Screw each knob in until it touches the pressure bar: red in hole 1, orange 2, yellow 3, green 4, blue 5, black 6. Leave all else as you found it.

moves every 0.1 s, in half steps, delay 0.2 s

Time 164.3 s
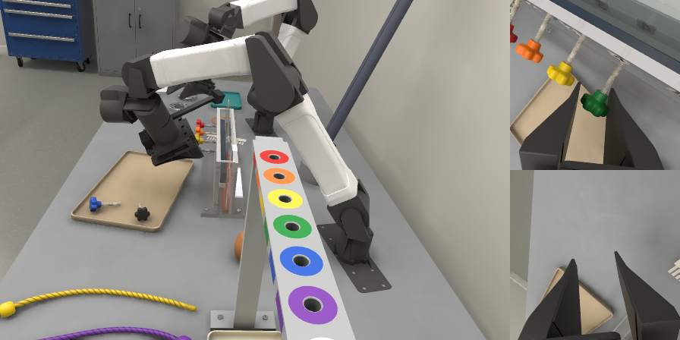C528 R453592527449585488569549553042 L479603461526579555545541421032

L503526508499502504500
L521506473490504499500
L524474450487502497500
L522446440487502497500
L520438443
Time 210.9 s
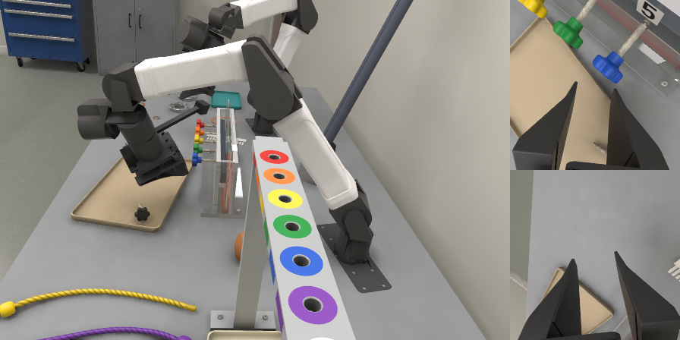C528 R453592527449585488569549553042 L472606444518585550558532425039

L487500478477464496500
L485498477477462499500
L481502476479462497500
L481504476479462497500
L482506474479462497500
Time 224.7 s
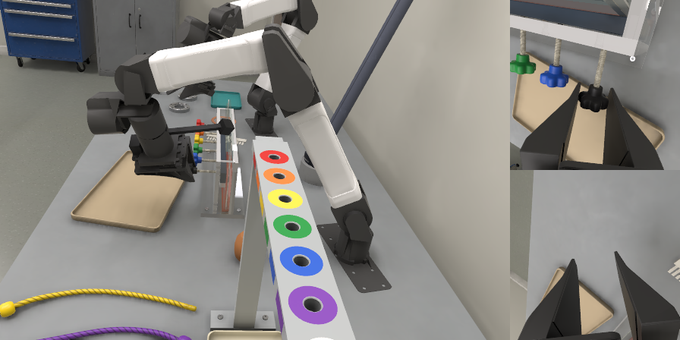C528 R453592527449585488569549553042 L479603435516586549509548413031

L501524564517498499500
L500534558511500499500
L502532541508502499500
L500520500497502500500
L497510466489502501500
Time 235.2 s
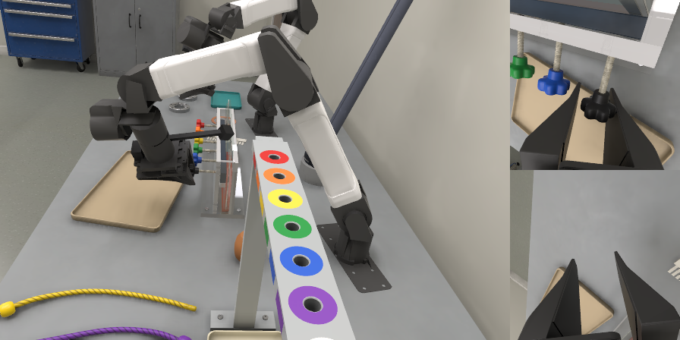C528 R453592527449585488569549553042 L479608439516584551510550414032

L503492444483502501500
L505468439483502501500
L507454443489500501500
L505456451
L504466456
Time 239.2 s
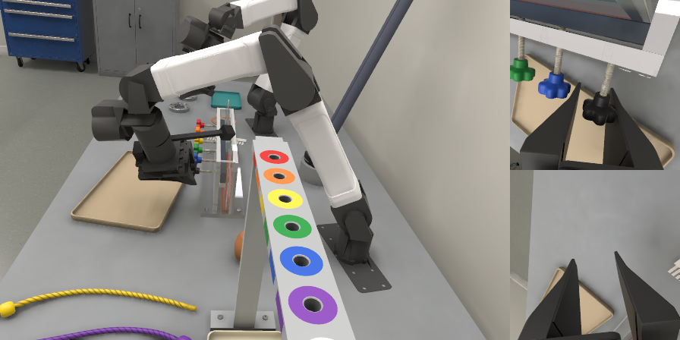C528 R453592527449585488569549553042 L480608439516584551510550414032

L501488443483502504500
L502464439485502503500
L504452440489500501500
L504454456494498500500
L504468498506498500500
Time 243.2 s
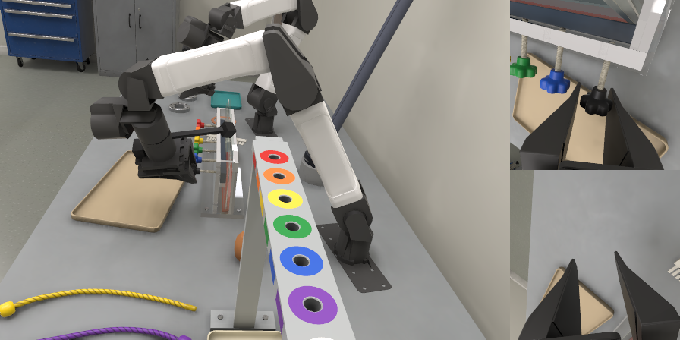C528 R453592527449585488569549553042 L480607438516584552511551415032

L500512463487502502500
L500492442483502501500
L504470437484502500500
L504460440487500500500
L504464459493498499500
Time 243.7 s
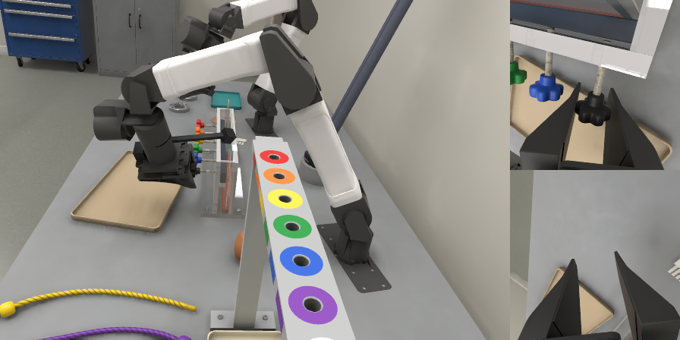C528 R453592527449585488569549553042 L480608436515587548507547412032

L503472497506498500500
L503478534518496497500
L501500551518498497500
L499522562518498497500
L500532558514498499500
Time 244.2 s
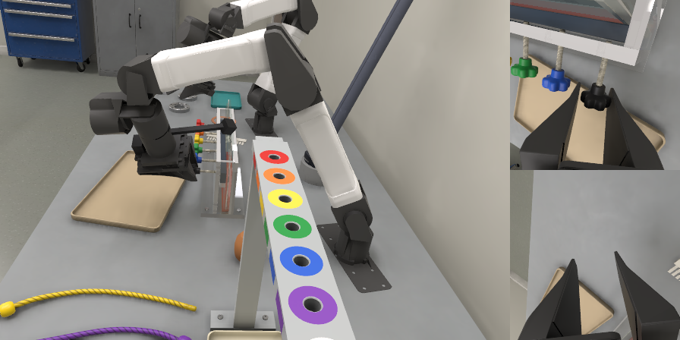C528 R453592527449585488569549553042 L480604436517585550509549413032

L502532544508500499500
L502522504500502500500
L500510466487504502500
L498490443483502501500
L502468439484502500500
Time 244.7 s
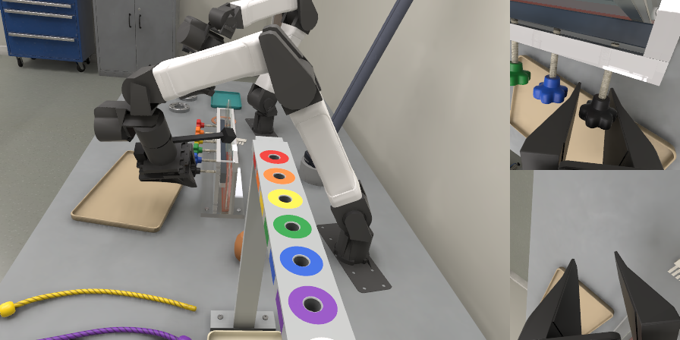C528 R453592527449585488569549553042 L480609439515585550509549414031

L501460443489500501500
L501464459494498500500
L503470497507496498500
L506478534518496497500
L503502552518498500500
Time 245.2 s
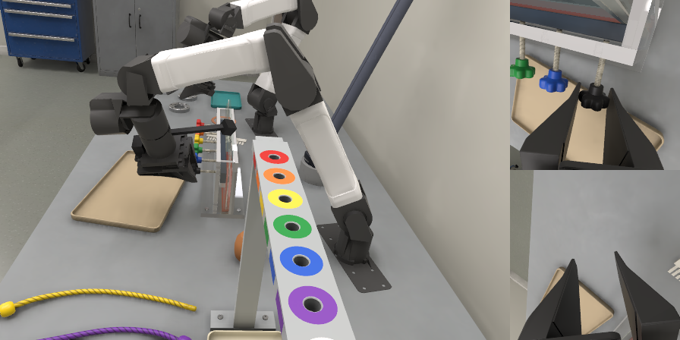C528 R453592527449585488569549553042 L480604435517586548509547412031

L502522562518498500500
L503528555514500499500
L504524535506502500500
L503516500496502502500
L500510463485502503500
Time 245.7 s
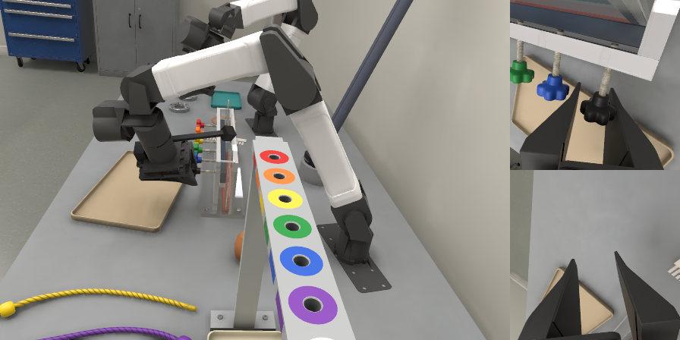C528 R453592527449585488569549553042 L480608439516584552510551415032

L501490443482502503500
L505468436483502501500
L505458439487500502500
L505460454493500502500
L502466491506498500500
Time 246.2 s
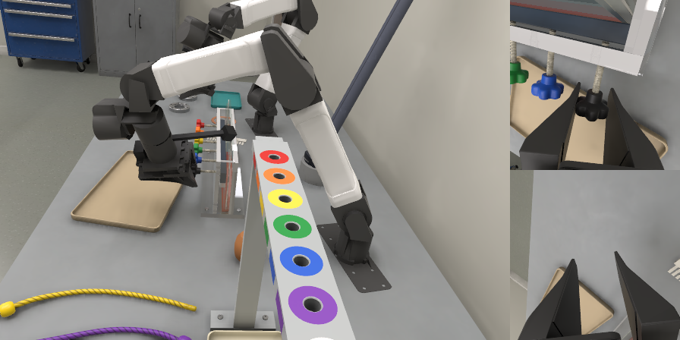C528 R453592527449585488569549553042 L481607436516586548509547412032

L501474533517496499500
L500500552517498499500
L499522562517498499500
L499532554513500500500
L500532540507502501500
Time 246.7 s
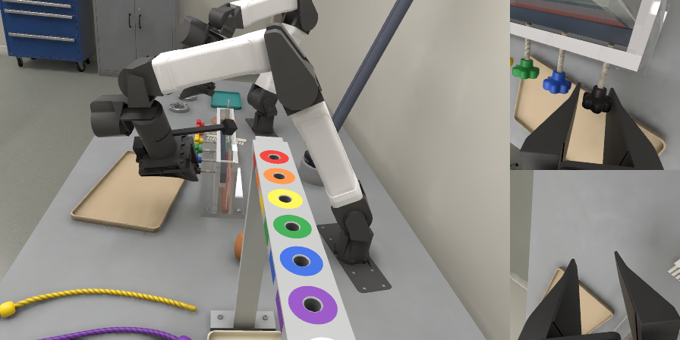C528 R453592527449585488569549553042 L481605437517584552511551414032

L500524506496504502500
L500514469485504503500
L501494446482502503500
L502470442486502501500
L503458444489500501500
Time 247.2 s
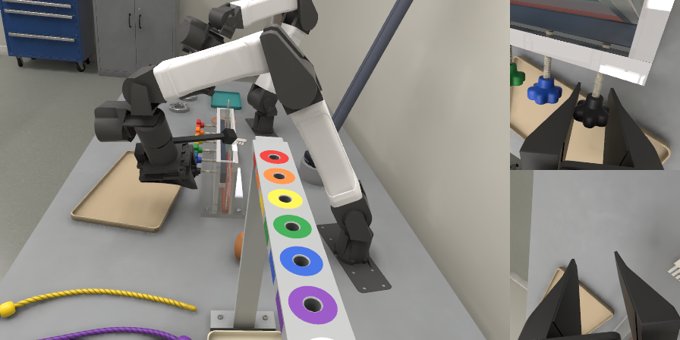C528 R453592527449585488569549553042 L481609437515586548508547412032

L502458452492498501500
hold
hold
L500490466
L500490466
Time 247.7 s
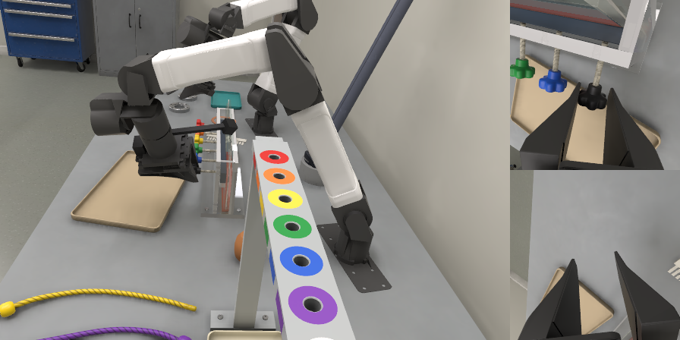C528 R453592527449585488569549553042 L481604434517586548510547412032

L501490472492502506500
L500488506506500502500
L502488541518498500500
L502508559520500498500
L501530564
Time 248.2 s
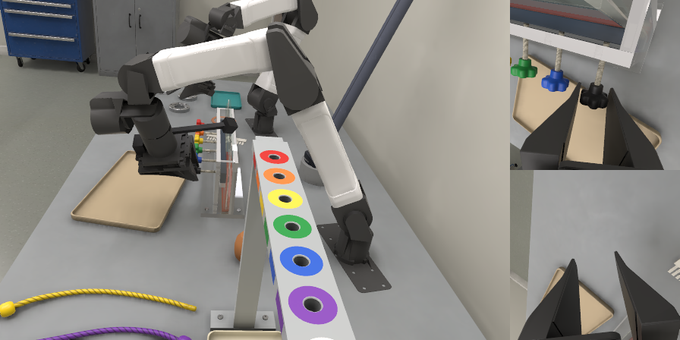C528 R453592527449585488569549553042 L481603436517585551510550414031

L502536557511502499500
L502532541506502500500
L500524503497502500500
L499512465487502502500
L501492443483502501500
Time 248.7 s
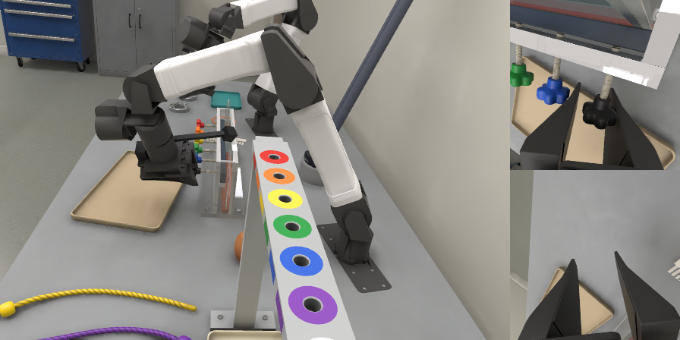C528 R453592527449585488569549553042 L481609440515585551509550414031

L502468442486502501500
L503458444489500501500
L503456450492498501500
L501468456
L501478459490498502500
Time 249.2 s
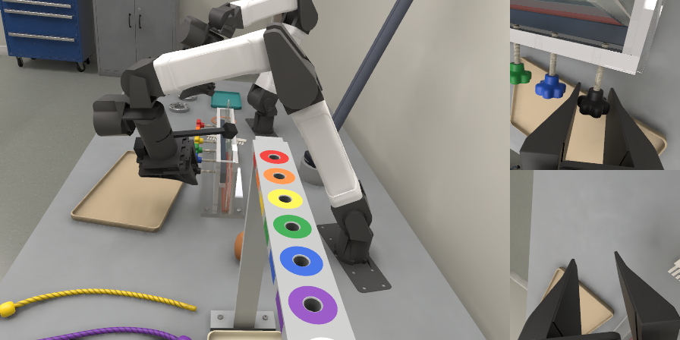C528 R453592527449585488569549553042 L481606435516587547507547412032

hold
hold
L493492471489502504503
L487492476492500503507
L473494485496500505500
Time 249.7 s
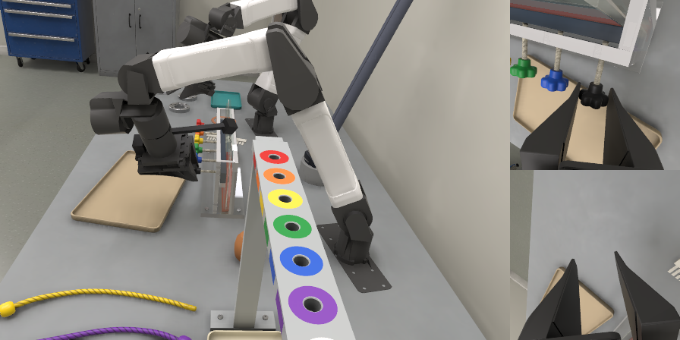C528 R453592527449585488569549553042 L481603434516586549509548413033

L468498491502498504506
L474490481502492510500
L487474466501486517506
L500456450501482527500
L515440442498480533506
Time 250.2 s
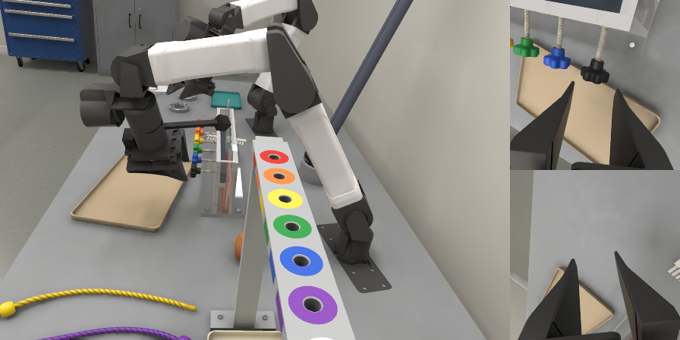C528 R453592527449585488569549553042 L475600431510587549510548413050

L525436440499478536500
L529442441496478536506
L532454444496480533500
L531462448495480530503
L527472460496484523500
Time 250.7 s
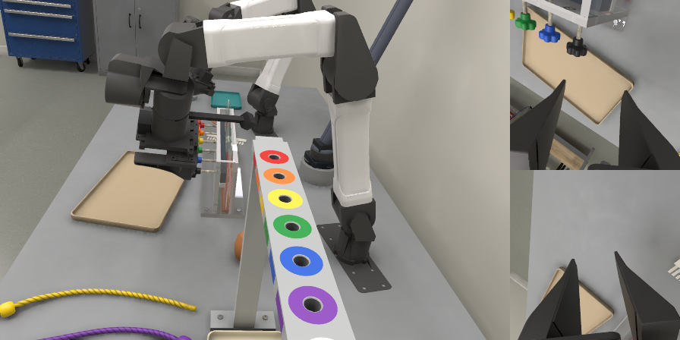C528 R453592527449585488569549553042 L479589418480586547512549414063

L519480474496490517500
L510490485498494512500
hold
hold
hold
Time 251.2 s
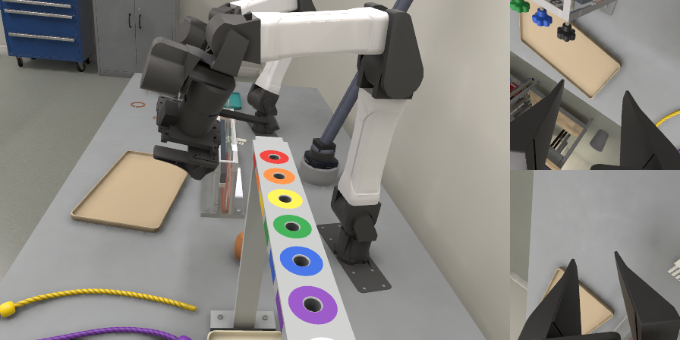C528 R453592527449585488569549553042 L483584411464583541513549414065

hold
hold
hold
hold
hold
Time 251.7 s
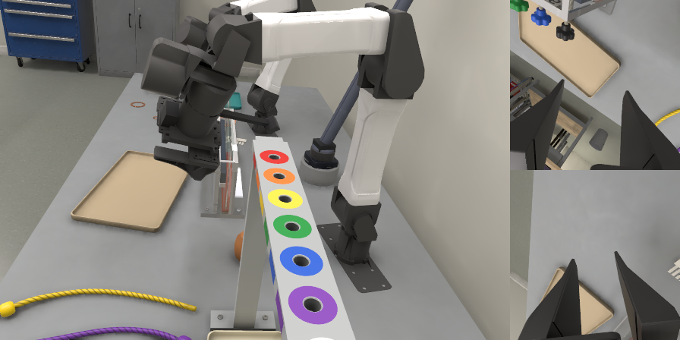C528 R453592527449585488569549553042 L483584411463583541514549414065

hold
hold
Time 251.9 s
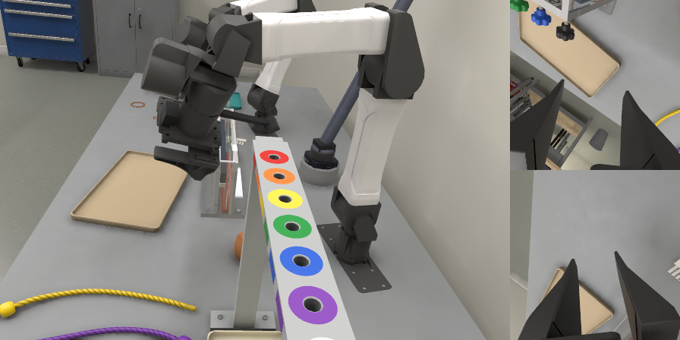C528 R453592527449585488569549553042 L483584411463583541514549414065

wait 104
L500496500
hold
hold
hold
hold
hold
hold
hold
hold
hold
hold
hold
hold
hold
hold
hold
hold
hold
hold
hold
hold
hold
hold
hold
hold
hold
hold
hold
hold
hold
hold
hold
hold
hold
hold
hold
hold
hold
hold
done
